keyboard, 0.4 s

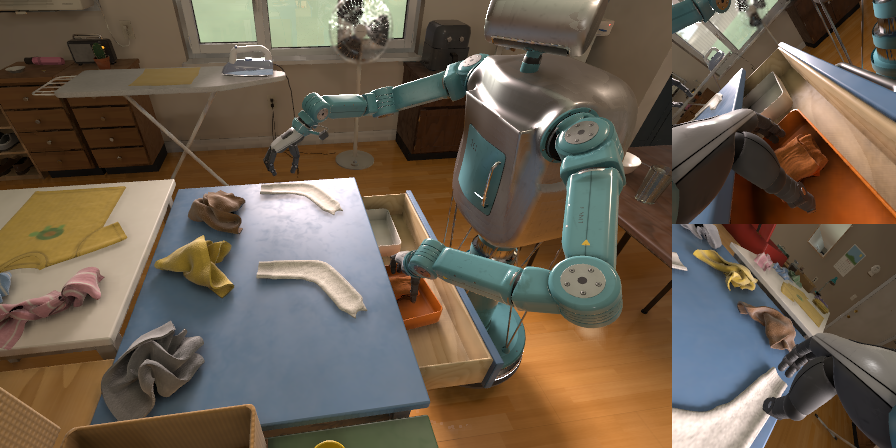R -166 585 998, -8 100 -3, -94 -9 -32, 45, tips 15 17 124, 21 77 125, 4 77 125. L 193 732 652, 0 100 0, 26 0 -96, 92, tips 15 7 125, 21 -100 125, 4 -100 125. Base. Camera 785, 0 63 78, 100 -1 0

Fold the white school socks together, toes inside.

R> x1 L> d2 r48 s4
